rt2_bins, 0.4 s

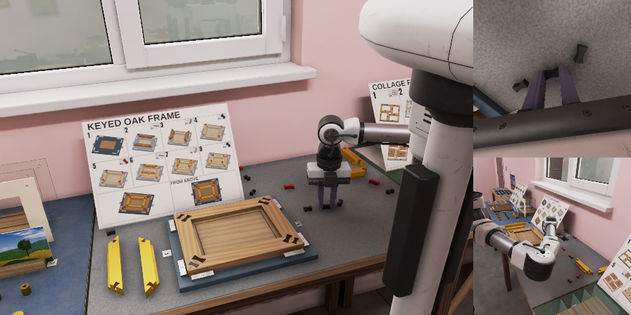R 623 -5 20, 0 -1 -100, -33 -94 1, 21. Base. Camera -177 466 613, 87 -23 -44, -28 -96 -5

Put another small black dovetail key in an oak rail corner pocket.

0 129 132 151 128 128 126 255 128 128 128
